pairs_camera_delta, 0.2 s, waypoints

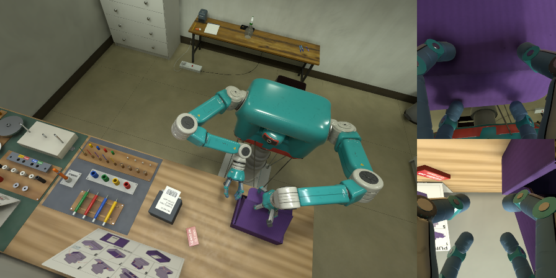R 108 261 974, -22 98 4, 65 17 -74, 47, tips 0 -30 123, 29 0 123, 0 30 123, -29 0 123. L 242 272 901, -12 34 93, -90 35 -24, 78, tips 0 46 123, 46 0 123, 0 -45 123, -46 0 123. Base. Camera 1077, 8 -52 -85

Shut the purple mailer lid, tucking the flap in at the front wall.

R: position x=-13 y=+9 z=-9 rotation rx=+14.1 ry=+1.6 rz=+1.0 grip=+1 index index_x=+1 index_y=+0 index_z=+0 middle middle_x=+0 middle_y=+1 middle_z=+0 ring ring_x=+0 ring_y=+0 ring_z=+0 | L: position x=+0 y=+0 z=+0 rotation rx=+0.0 ry=-0.1 rz=+0.0 grip=-1 thumb thumb_x=+0 thumb_y=+0 thumb_z=+0 index index_x=-1 index_y=+0 index_z=+0 middle middle_x=+0 middle_y=+1 middle_z=+0 ring ring_x=+0 ring_y=+0 ring_z=+0 | base forward=+0 left=+0 turn_left=+0.0
